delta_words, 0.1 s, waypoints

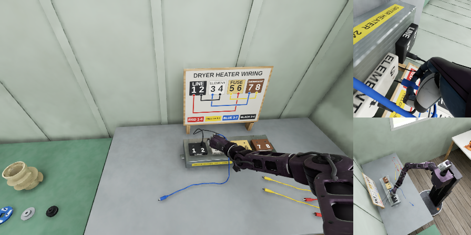R 191 599 505, 16 42 89, -98 -2 19, 3, tips 15 27 90, 15 48 92, 5 38 53, -8 36 47, -18 35 43. Base. Head -3 42. Camera 1536, 0 67 74, 100 0 0

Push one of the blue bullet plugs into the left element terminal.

R right 2 down 7 near 1 close 3t501507498i501494497m500500500r500499501l500500500 B500501500
